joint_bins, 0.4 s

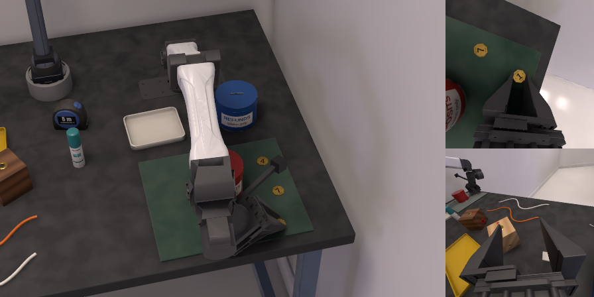R joints -61 15 137 65 16 54, 301 -379 119, 77 60 -22, 61 -79 -3, 75. L joints 4 59 54 78 125 -73, 518 398 19, -10 58 -81, 99 17 0, 23. Camera 1356 94 1136, -68 16 -72, 23 97 0

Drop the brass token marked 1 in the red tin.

128 128 128 128 128 128 255 128 119 133 127 125 142 74
